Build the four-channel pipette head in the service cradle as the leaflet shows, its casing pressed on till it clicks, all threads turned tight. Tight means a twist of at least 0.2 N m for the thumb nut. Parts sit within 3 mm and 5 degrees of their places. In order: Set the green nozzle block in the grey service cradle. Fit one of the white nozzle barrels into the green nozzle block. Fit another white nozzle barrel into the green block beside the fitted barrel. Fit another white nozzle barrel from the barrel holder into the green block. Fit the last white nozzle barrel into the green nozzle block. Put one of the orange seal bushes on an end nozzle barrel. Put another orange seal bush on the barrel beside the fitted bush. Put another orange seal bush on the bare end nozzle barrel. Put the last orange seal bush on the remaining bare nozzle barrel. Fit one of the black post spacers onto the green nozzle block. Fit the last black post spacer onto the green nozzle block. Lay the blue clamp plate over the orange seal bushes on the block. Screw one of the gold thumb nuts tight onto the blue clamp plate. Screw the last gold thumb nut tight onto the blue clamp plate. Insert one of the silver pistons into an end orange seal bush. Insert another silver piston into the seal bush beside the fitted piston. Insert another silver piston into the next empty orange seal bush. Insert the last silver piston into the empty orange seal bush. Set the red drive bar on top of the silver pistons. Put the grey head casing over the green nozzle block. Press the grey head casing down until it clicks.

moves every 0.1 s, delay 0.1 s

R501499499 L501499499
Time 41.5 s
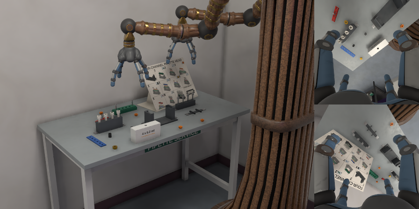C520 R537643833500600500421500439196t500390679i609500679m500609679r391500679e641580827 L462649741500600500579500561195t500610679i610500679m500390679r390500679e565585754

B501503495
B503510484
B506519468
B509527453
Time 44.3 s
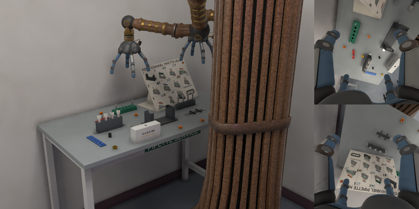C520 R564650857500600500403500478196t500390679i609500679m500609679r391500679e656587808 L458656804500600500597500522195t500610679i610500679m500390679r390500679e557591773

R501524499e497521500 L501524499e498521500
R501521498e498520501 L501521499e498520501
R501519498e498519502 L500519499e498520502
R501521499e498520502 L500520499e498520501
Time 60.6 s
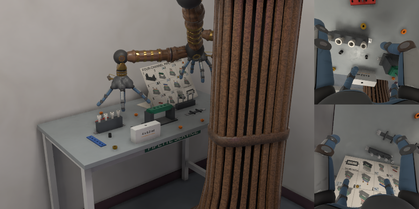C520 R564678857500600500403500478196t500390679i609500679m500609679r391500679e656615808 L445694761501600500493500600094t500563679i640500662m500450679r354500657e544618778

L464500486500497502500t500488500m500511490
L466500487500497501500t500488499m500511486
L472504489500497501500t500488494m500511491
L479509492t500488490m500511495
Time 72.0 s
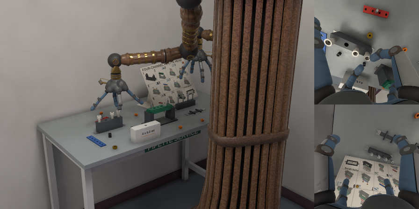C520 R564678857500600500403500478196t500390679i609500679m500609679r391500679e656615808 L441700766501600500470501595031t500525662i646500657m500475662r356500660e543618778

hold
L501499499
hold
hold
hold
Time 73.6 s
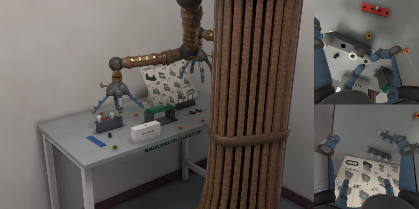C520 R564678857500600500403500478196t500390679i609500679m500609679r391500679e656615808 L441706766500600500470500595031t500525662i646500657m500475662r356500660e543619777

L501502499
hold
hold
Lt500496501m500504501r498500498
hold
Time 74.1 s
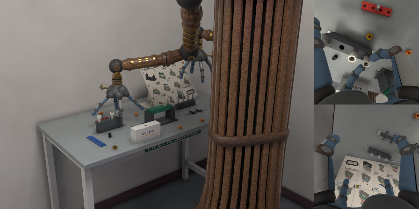C520 R564678857500600500403500478196t500390679i609500679m500609679r391500679e656615808 L441707766500600500470500595031t500525662i646500657m500475662r356500660e543620776

Lt500495500m500505500
Lt500495500m500506500r497500497
Lt500495500m500506500
Lt500495500m500505500
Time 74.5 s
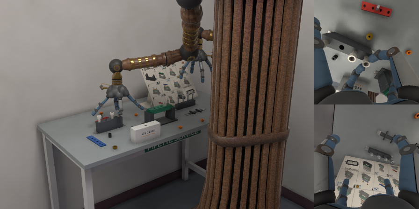C520 R564678857500600500403500478196t500390679i609500679m500609679r391500679e656615808 L441707766500600500470500595019t500519663i646500657m500481664r358500661e543619776

Lt500498497i499500501m500504496r497500497
Lt500495495i494500505m500509492r501500500
Lt500493493i492500506m500513489r505500504
Lt500493495i492500506m500511492r507500505
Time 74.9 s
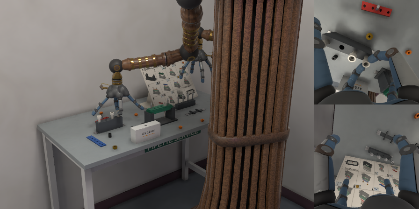C520 R564678857500600500403500478196t500390679i609500679m500609679r391500679e656615808 L441707766500600500470500595016t500518662i643500660m500482662r361500664e543619776

Li492500506r505500504
Li492500505r503500502
L501493499i492500505r501500500
L501482499i492500505m500510494
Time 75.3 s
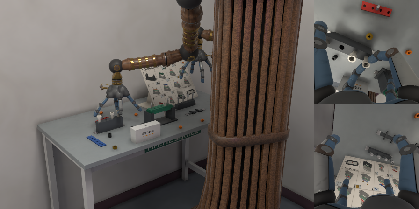C520 R564678857500600500403500478196t500390679i609500679m500609679r391500679e656615808 L441707766500600500470500595015t500518662i632500667m500483662r370500670e544619777

L501468500i493500504r504500502
L501457500i493500504r507500504
L502453499i494500504r508500504
L503456500i495500503m500511493r507500503
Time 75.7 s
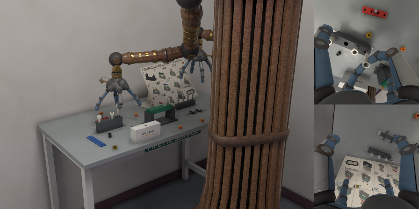C520 R564678857500600500403500478196t500390679i609500679m500609679r391500679e656615808 L442692767500600501470499595015t500517662i624500672m500482662r375500673e545615781

L510465501i494500503r505500503
L521477505i494500503r505500502
L534488508
L544495511
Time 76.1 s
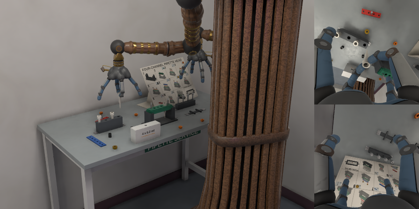C520 R564678857500600500403500478196t500390679i609500679m500609679r391500679e656615808 L448680768500600501470499595015t500518662i617500676m500483662r383500676e553611783

L549497512e549490494
L551498513e550488492
L551498513e550485492
L550499512e549483491
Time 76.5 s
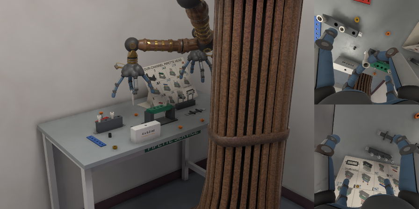C520 R564678857500600500403500478196t500390679i609500679m500609679r391500679e656615808 L469679774499600501470499595015t500518662i616500677m500483662r384500677e576606779

L550499513e547481489
L550498513499499499500e546479487
L548498512
L543499510
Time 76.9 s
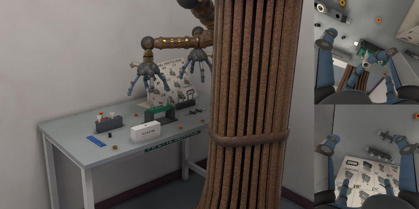C520 R564678857500600500403500478196t500390679i609500679m500609679r391500679e656615808 L491678779499600500469500595015t500518662i616500677m500483662r384500677e597597773

L533502508
L521506505
L510507502
L502504500
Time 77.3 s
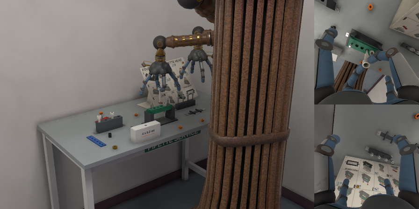C520 R565678857500600500403500478196t500390679i609500679m500609679r391500679e656615808 L504680783500600500469500595015t500518662i616500677m500483662r384500677e606592769

hold
hold
L500499498
hold
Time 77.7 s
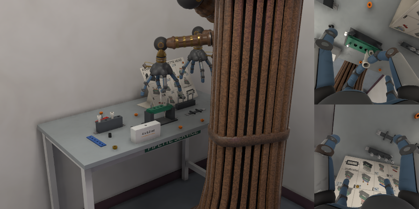C520 R564678857500600500403500478196t500390679i609500679m500609679r391500679e656615808 L504680783500600500469500595015t500518662i616500677m500483662r384500677e606592769

hold
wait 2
L499500499
L498500499
hold
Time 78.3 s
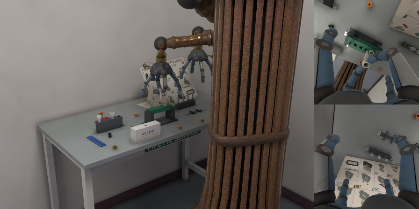C520 R564678857500600500403500478196t500390679i609500679m500609679r391500679e656615808 L504680783500600500469500595015t500518662i616500677m500483662r384500677e605592769

hold
hold
L500505498499500500500
L500512497497500500500
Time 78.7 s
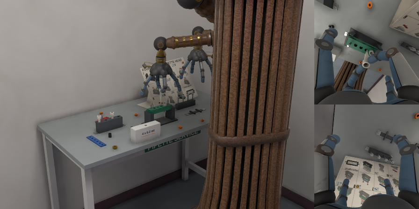C520 R564678857500600500403500478196t500390679i609500679m500609679r391500679e656615808 L504680783500600500469500595015t500518662i616500677m500483662r384500677e605593769

L500522497e496511495
L500530498
L500535499
L500535499
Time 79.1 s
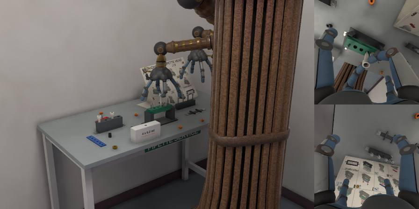C520 R564678857500600500403500478196t500390679i609500679m500609679r391500679e656615808 L504691782500600497469503595015t500518662i616500677m500483662r384500677e603597767

L500529499
L500520499
L500510499
hold
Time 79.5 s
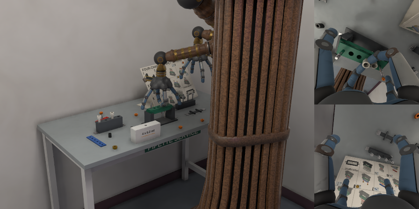C520 R564678857500600500403500478196t500390679i609500679m500609679r391500679e656615808 L504703782500600497469503595015t500517662i616500677m500483662r384500677e601601766

hold
Lt500495497m500508495
Lt500498499m500503499
Lt500501500m500499500
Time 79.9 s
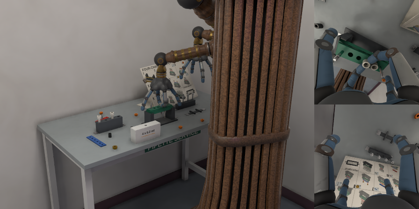C520 R564678857500600500403500478196t500390679i609500679m500609679r391500679e656615808 L504703782500600497469503595016t500518662i616500677m500482662r384500677e601601766

Lt500501500
Lt500502499m500499499
L499498499t500502499m500498499e500502499
L499488499t500506500i506500497m500494500r494500497e502498500
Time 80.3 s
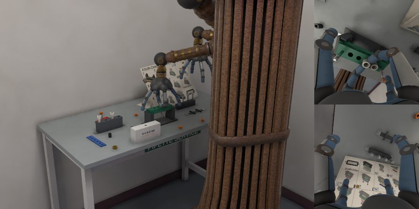C520 R564678857500600500403500478196t500390679i609500679m500609679r391500679e656615808 L504703782500600497469503595020t500520662i616500677m500480662r384500677e601601765

L500475499t500506501i516500491m500493500r483500491e504492503
L499464498t500504501i517500491m500495501r480500488e505488506
L495461497i516500490r481500487
L486470495i514500490r487500491
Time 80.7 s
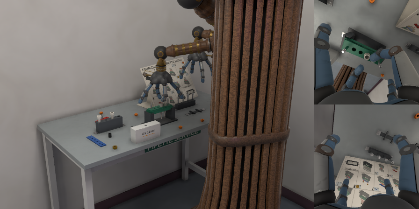C520 R564678857500600500403500478196t500390679i609500679m500609679r391500679e656615808 L503689782500600497469502595032t500526662i633500668m500474662r365500666e603596767

L475483491500500500500i512500491r490500493
L462495487
L453503484i504500496r498500498e457524514
L449508482501500500500r499500499e452527512
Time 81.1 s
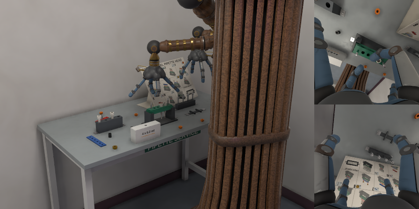C520 R564678857500600500403500478196t500390679i609500679m500609679r391500679e656615808 L488685778500600497469503595032t500526663i645500658m500474663r355500658e591602773

L448508482i501500499e450525510
L449507482i503500497r497500497e449522508
L450507482501500500500i503500497e449521505
L450507482i505500496
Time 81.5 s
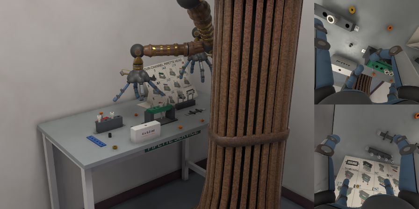C520 R564678857500600500403500478196t500390679i609500679m500609679r391500679e656615808 L466689770501600498470502595032t500526663i642500661m500474663r356500660e569612777

L450507482502500501500
L449507483i505500496r496500496
L451507483i504500497
L457509485501500501500i501500498
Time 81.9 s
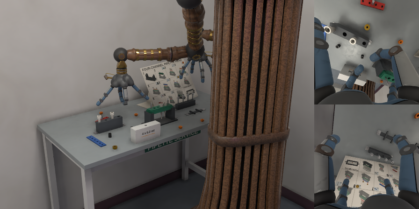C520 R564678857500600500403500478196t500390679i609500679m500609679r391500679e656615808 L444692763501600499470501595032t500526663i646500658m500474663r357500660e546618777

L464512488
L478516493i501500499
L491518496i505500496
L498511499501500502500i505500496
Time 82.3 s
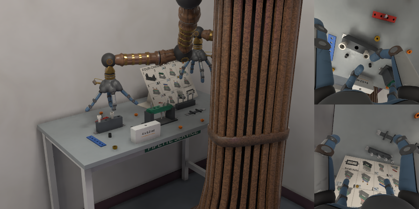C520 R564678857500600500403500478196t500390679i609500679m500609679r391500679e656615808 L432700760501600499470501595032t500526663i644500660m500474663r357500660e535621775

L501503500i502500498
hold
Li501500499
hold
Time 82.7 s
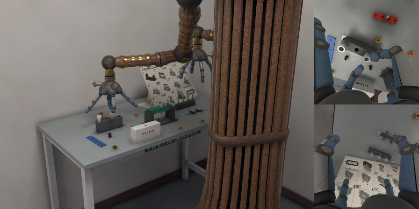C520 R564678857500600500403500478196t500390679i609500679m500609679r391500679e656615808 L432701760500600500470500595032t500526663i644500659m500474663r357500660e535621774

hold
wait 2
L502498500
hold
hold
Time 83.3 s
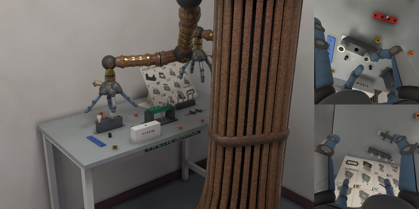C520 R564678857500600500403500478196t500390679i609500679m500609679r391500679e656615808 L433700760500600500470500595032t500526663i645500659m500474663r357500660e535621775

hold
L502506499
L502513499
L502515499
L501513500
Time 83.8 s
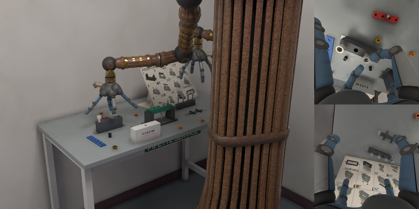C520 R564678857500600500403500478196t500390679i609500679m500609679r391500679e656615808 L433704760500600500470500595032t500526663i645500659m500474663r357500660e535622773

L501507500
hold
hold
L501499499
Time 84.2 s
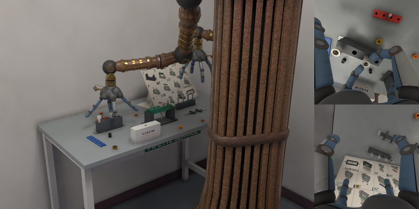C520 R564678857500600500403500478196t500390679i609500679m500609679r391500679e656615808 L433707760500600500470500595032t500526663i645500659m500474663r357500660e535623773

Lt500498500i501500499m500503500r497500497
Lt500495500m500505500
hold
Lt500495500m500505500r497500497
Lt500496500m500505500
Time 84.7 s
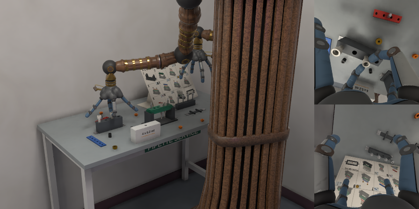C520 R564678857500600500403500478196t500390679i609500679m500609679r391500679e656615808 L433707760500600500470500595022t500521663i644500660m500479663r358500661e535623773

Lt500495500m500505500
Lt500499500m500501499
Lt500498498i501500499m500505496r497500498
Lt500495495i497500502m500509492r501500501
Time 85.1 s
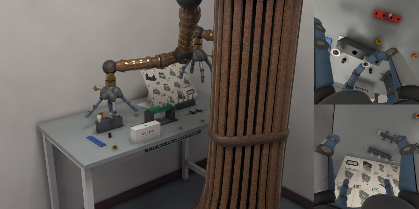C520 R564678857500600500403500478196t500390679i609500679m500609679r391500679e656615808 L433707760500600500470500595018t500519663i643500660m500481663r358500661e535623773

Lt500493494i493500506m500512491r506500505
Li492500506m500511493r508500506
Lt500494496i494500505r509500507
L501497499i495500504r507500505
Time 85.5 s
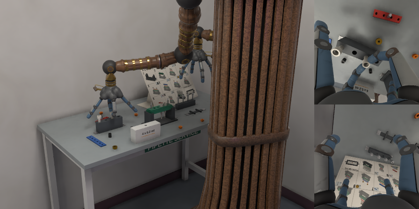C520 R564678857500600500403500478196t500390679i609500679m500609679r391500679e656615808 L433707760500600500470500595016t500518661i634500668m500482661r365500667e535623773

L501487499i494500504r508500505
L501475499i496500502r505500503
L501462499r505500503
L502453500r506500503e499491510
